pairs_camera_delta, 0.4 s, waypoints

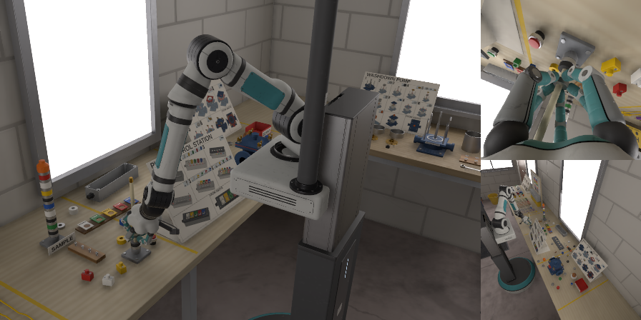R -331 233 1491, -41 54 73, -87 1 -49, 23, tips 0 -18 146, 17 -7 145, 10 17 146, -13 16 146, -19 -5 146. Base. Camera 1744, 4 -90 -43

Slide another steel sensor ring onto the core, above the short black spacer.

position x=+1 y=+17 z=+7 rotation rx=-0.1 ry=-0.1 rz=+0.0 grip=+2 thumb thumb_x=+0 thumb_y=-1 thumb_z=+0 index index_x=+1 index_y=-1 index_z=+0 middle middle_x=+0 middle_y=+1 middle_z=+0 ring ring_x=+0 ring_y=+1 ring_z=+0 little little_x=-1 little_y=+0 little_z=+0 | base forward=+0 left=+0 turn_left=+0.0
